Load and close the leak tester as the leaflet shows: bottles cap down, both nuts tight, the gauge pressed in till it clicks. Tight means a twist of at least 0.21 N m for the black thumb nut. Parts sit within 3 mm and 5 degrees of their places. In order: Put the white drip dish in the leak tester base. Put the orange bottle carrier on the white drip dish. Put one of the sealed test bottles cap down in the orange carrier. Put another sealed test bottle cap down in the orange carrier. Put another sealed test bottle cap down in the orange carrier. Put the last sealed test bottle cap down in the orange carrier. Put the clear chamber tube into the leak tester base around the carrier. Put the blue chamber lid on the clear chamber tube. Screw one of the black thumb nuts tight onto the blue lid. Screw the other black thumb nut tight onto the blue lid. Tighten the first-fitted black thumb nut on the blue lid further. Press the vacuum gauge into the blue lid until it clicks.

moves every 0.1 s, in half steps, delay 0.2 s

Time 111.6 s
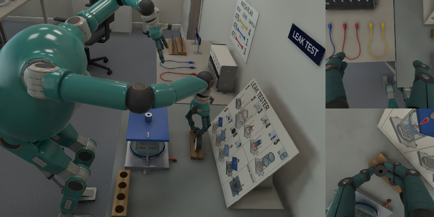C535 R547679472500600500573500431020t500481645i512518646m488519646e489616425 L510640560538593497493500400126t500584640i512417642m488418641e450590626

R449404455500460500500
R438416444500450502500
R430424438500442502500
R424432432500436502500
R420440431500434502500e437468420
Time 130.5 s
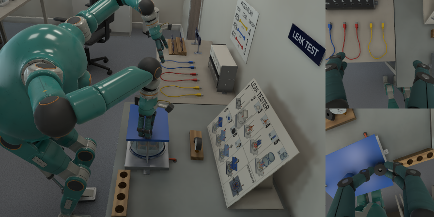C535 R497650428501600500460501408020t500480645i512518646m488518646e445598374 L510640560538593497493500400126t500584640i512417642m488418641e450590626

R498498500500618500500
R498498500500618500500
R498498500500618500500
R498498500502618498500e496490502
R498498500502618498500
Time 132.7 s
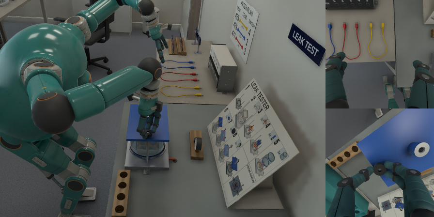C535 R497650428501600501546499589024t500478646i512518646m488518646e444595374 L510640560538593497493500400126t500584640i512417642m488418641e450590626

R500500500498402500500t500496499i500506500m500506500
R500500500498384500500
R500502500500382500500t500499500
R500500498500382500500
R500500498498382500500e500496502
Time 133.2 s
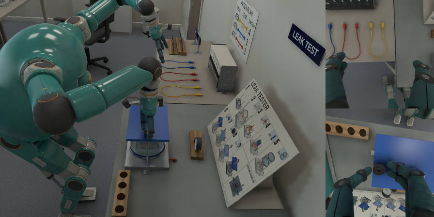C535 R497649428501600501481500598034t500473645i512524646m488524646e444596374 L510640560538593497493500400126t500584640i512417642m488418641e450590626

R500500500498382500500
R500498500500382500500
R500500500500384502500
R500500500498382500500
R500500500498382500500
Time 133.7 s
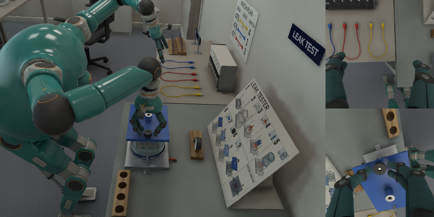C535 R497649428501600501401501515035t500473645i512525646m488526646e444596374 L510640560538593497493500400126t500584640i512417642m488418641e450590626

R500500500500382500500e498498500
R500500500500382500500
R500500500500382500500
R500500500498382500500
R500500500500380500500
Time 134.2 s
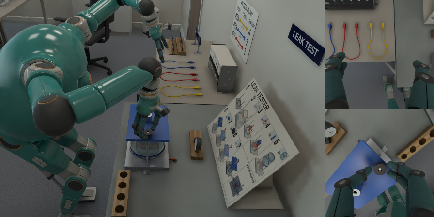C535 R497649428501600501443501418035t500473645i512525646m488526646e444597374 L510640560538593497493500400126t500584640i512417642m488418641e450590626

R500500500500382502500e500498500
R500500500498382500500
R500500500500382500500
R500502500500384500500
R500500500500380500500
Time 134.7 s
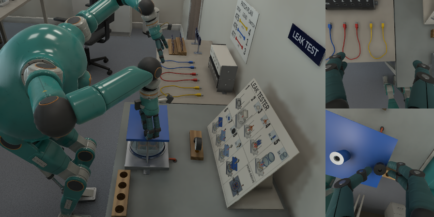C535 R497649428501600501550500413035t500473645i512525646m488526646e445597374 L510640560538593497493500400126t500584640i512417642m488418641e449590626

R500500500498380500500
R500500500498382500500e500498500
R500500500500382500500
R500500500500382500500
R500500500498392500500
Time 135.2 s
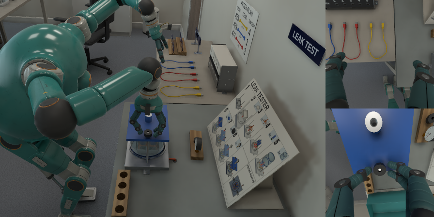C535 R497650428501600501600499508035t500473645i512525646m488526646e445599374 L510640560538593497493500400126t500584640i512417642m488418641e450590626

R500500500498432500500
R500500500500476500500
hold
hold
Rt500504500i500497500m500496500
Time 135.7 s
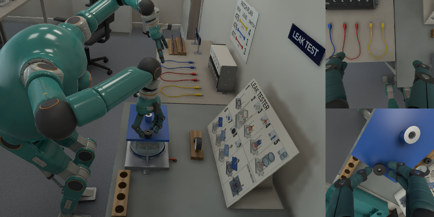C535 R497650428501600501576499565035t500473645i512525646m488526646e445599373 L510640560538593497493500400126t500584640i512417642m488418641e450590626

Rt500505500i500496500
R500500500500502500500t500505500m500496500
R500500500500506500500t500505500i500496500m500496500
R500500500500512500500t500499500i500496501m500496501
R500500500500522500500t500499500m500496501
R500500500500558500500t500503499i500501500m500500499
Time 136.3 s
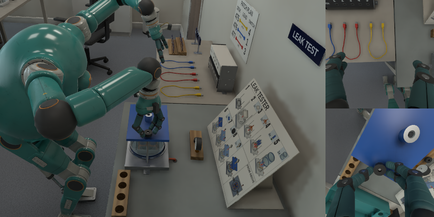C535 R497650428501600501578499563026t500478646i512521646m488520646e445599373 L510640560538593497493500400126t500584640i512417642m488418641e450590626

R500500500500598500500t500511497i500496498m500495498e500494502
R500500500500616500500t500516495i500492497m500491497
R502498500502618500500t500511497i500494498m500493498
R502500500502618500500t500512496i500493498m500492497
R502500500500618498500t500513495i500492497m500491497e498494500
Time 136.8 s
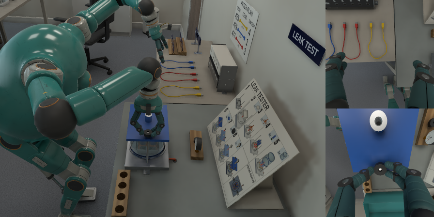C535 R497650427500600500600500492022t500480645i512519646m488519646e445599374 L510640560538593497493500400126t500584640i512417642m488418641e450590626

R502498500500620498500t500515494i500490496m500490496
R502498500500620500500t500517493i500489496m500489496
R502498500500620500500
R502498500500618498500
R500498498500618498500t500516494e496492500
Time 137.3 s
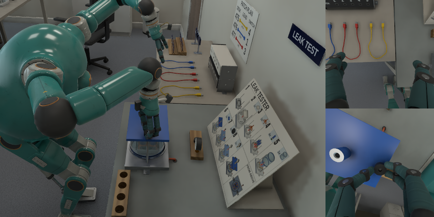C535 R497650428500600501546500411021t500480645i512518646m488518646e445598374 L510640560538593497493500400126t500584640i512417642m488418641e449590626

R500498498502620500500
R500498498502618500500
R500498498500618500500
R500498498500618500500
R498498498500620500500e498492502
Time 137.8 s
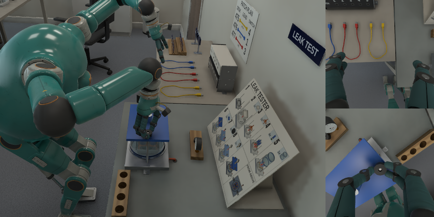C535 R497650428501600501432501427021t500480645i512518646m488518646e444597374 L510640560538593497493500400126t500584640i512417642m488418641e450590626

R498498500500618500500
R498498500500618500500
R498498500500618500500
R498498500500618500500
R498498500500620500500
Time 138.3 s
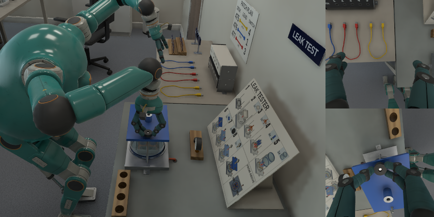C535 R497650428501600501404500530021t500480645i512518646m488518646e444597374 L510640560538593497493500400126t500584640i512417642m488418641e450590626

R498498500500618500500e498492500
R498498502502618500500
R498498502502618500500
R498498502500618500500
R498496502500610500500
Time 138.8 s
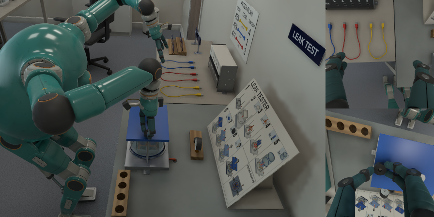C535 R497650427501600501485499599021t500480645i512518646m488518646e444596374 L510640560538593497493500400126t500584640i512417642m488418641e449590626

R500496502500570500500
hold
R500498502500504498500
hold
hold
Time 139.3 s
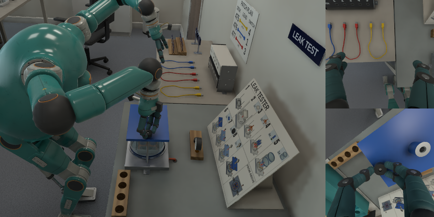C535 R497650427500600500547499588021t500480645i512518646m488518646e444596374 L510640560538593497493500400126t500584640i512417642m488418641e450590626

Rt500513496i500492498m500492498
R500496502500496500500t500504498i500497499m500497499
R500496502500488500500t500499500i500501500m500501500
R500498502500474500500t500498500i500502500m500502500
R500498502500438500500t500498500i500503500m500504500e500496502
R500500500500402502500t500497500i500505500m500505500
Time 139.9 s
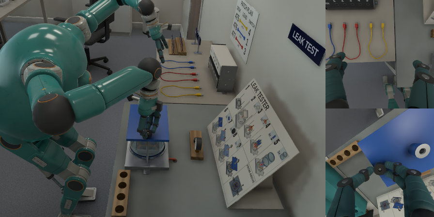C535 R497650427501600501542499591024t500478646i512519646m488519646e444596374 L510640560538593497493500400126t500584640i512417642m488418641e450590626

R500500500500386502500t500496499i500505500m500505500
R500500500500382500500t500496499
R500502500498382500500t500498500i500503500
R500500498498382500500m500501500e500498500
R500500500500382500500m500501500
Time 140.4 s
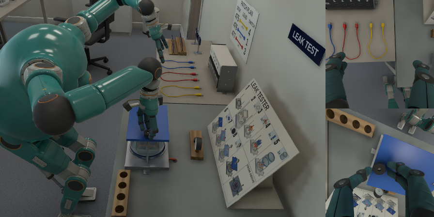C535 R497649428501600501450499586035t500473645i512525646m488525646e444596374 L510640560538593497493500400126t500584640i512417642m488418641e450590626

R500500500500382500500
R500502500498382500500
R500500500500382500500
R500500500500382500500e498498500
R500500500500380500500
